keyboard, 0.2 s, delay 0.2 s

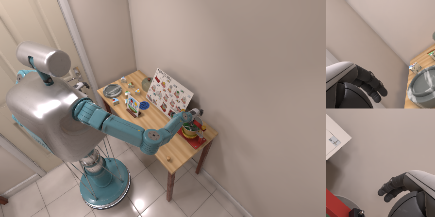R 220 976 766, 25 94 21, 73 -33 60, 85, tips 15 -3 124, 24 97 125, 6 96 125. L -636 1052 1119, 19 88 44, -35 48 -80, 41, tips 15 -19 125, 24 -75 125, 7 -75 126. Base. Camera 1211, 0 75 66, 100 0 0

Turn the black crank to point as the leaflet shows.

R> d20 f1 w2 x1 L> x1
